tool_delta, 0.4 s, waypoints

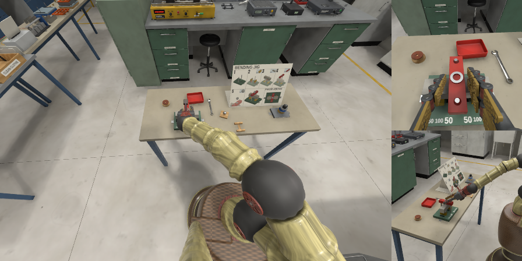R -58 666 556, -4 62 79, 100 -1 6, 46. Base. Camera 1558, 0 86 52, 100 0 0

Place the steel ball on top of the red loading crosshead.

R528502461499500500500 B500500500
